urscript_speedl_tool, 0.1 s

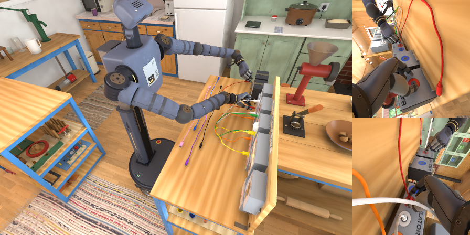R 412 778 851, 78 53 -33, 39 0 92, 3, tips 15 34 124, 16 59 126, 6 43 74, -10 40 66, -21 39 60. L 501 772 1145, 74 59 -33, 40 0 92, 14, tips 15 -27 125, 16 -67 126, 6 -44 74, -10 -40 66, -21 -39 60. Base. Camera 1691, -5 70 71, 100 7 0

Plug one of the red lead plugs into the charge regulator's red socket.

speedl(in_tool([0.000, 0.000, 0.000, 0.00, 0.00, 0.00]), a=5) # right
rq_move(255) # right
set_thumb([0.000, 0.069, -0.019]) # right
set_index([0.010, -0.063, -0.028]) # right
set_middle([0.000, 0.000, -0.020]) # right
set_ring([0.000, 0.000, -0.020]) # right
set_little([-0.001, 0.006, -0.026]) # right
speedl(in_tool([0.000, 0.000, 0.000, 0.00, 0.00, 0.00]), a=5) # left
rq_move(219) # left
set_thumb([0.000, 0.000, 0.000]) # left
set_index([0.000, 0.000, 0.000]) # left
set_middle([0.000, 0.000, 0.000]) # left
set_ring([0.000, 0.000, 0.000]) # left
set_little([0.000, 0.000, 0.000]) # left
set_base([0.000, 0.000, 0.00])
